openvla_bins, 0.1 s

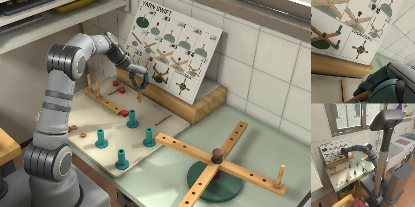R -60 -64 1450, 1 79 61, 100 -2 2, 4, tips 13 29 104, 18 48 106, 4 44 105. Base. Camera 991, 0 -79 -61

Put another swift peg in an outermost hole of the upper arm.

141 135 115 128 128 128 0 128 128 128 128 128 128 128 128 128 128 128 128
